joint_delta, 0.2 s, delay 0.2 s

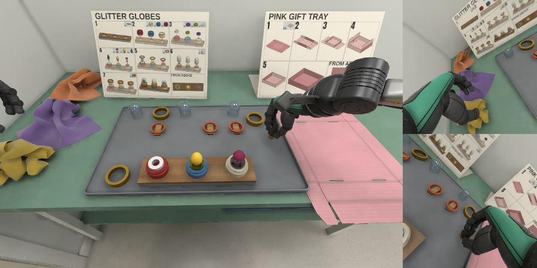R joints 126 70 -117 128 -116 58 -125, 500 -201 81, 0 0 -100, 98 19 0, 16, tips 15 30 124, 24 61 125, 6 61 126, -9 40 59, -21 39 54. L joints 141 102 -107 127 75 -81 35, 440 400 182, 0 0 -100, -99 -17 0, 39, tips 15 -19 124, 24 -74 125, 6 -74 126, -10 -41 65, -21 -39 59. Torso joints 172. Base. Head 0 35. Camera 181 0 413, 67 0 -74, 0 -100 0

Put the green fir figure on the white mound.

R521349548540498615721485t500509498i499498499m500494498r500500499l500501499 L497501496500497504500499t500500500i500501500r500500500l500500499 T502 B500500500 E499500
